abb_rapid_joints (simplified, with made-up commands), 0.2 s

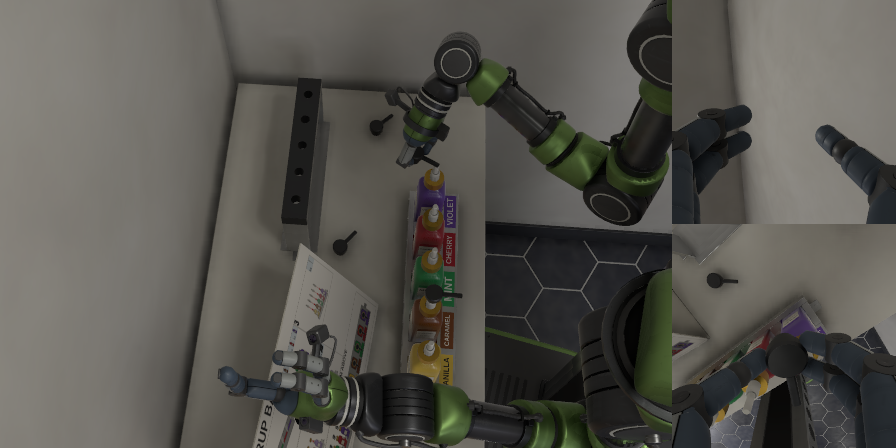R joints 18 -12 124 42 -104 104, 394 -246 279, 6 -1 -100, -33 -94 -1, 22, tips 0 -20 144, 12 20 146, -12 19 146. L joints 15 -18 142 0 -12 0, 460 322 736, 45 12 88, 85 23 -47, 50, tips 0 34 146, 12 -33 147, -12 -33 147. Torso joints 837. Base. Camera 311 484 1548, 13 -39 -91, -96 -29 -1
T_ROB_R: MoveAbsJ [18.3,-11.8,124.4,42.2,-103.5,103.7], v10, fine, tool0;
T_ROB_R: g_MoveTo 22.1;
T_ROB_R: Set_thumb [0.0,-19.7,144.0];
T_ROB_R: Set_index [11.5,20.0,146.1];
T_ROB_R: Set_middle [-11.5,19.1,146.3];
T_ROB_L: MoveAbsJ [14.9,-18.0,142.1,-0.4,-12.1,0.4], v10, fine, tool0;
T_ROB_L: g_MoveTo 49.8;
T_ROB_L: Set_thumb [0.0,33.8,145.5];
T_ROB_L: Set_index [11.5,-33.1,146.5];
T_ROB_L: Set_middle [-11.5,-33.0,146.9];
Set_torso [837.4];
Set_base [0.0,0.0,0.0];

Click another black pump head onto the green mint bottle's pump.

T_ROB_R: MoveAbsJ [5.3,-13.6,126.6,40.3,-103.6,109.4], v300, fine, tool0;
T_ROB_R: g_MoveTo 7.2;
T_ROB_R: Set_thumb [0.0,3.0,134.1];
T_ROB_R: Set_index [11.5,1.2,139.1];
T_ROB_R: Set_middle [-11.5,-0.9,138.4];
T_ROB_L: MoveAbsJ [14.9,-18.0,142.1,-0.3,-12.1,0.3], v10, fine, tool0;
T_ROB_L: g_MoveTo 50.4;
T_ROB_L: Set_thumb [0.0,34.1,145.6];
T_ROB_L: Set_index [11.5,-33.3,146.7];
T_ROB_L: Set_middle [-11.5,-33.5,146.9];
Set_base [0.1,0.0,0.0];
